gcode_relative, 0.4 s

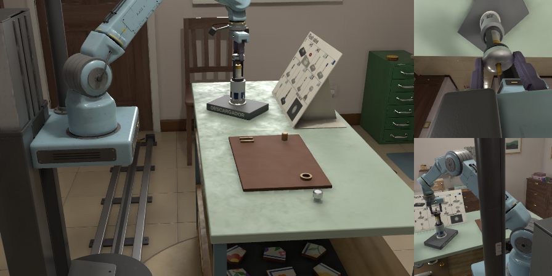R 552 367 221, -1 0 -100, 23 -97 -1, 47. Base. Camera 328 -1369 612, 6 92 -39, 100 -7 -1

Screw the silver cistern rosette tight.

G91 G1 X14.6 Y-2.8 Z-0.3 A-0.4 B-0.2 C-36.6 S46.5
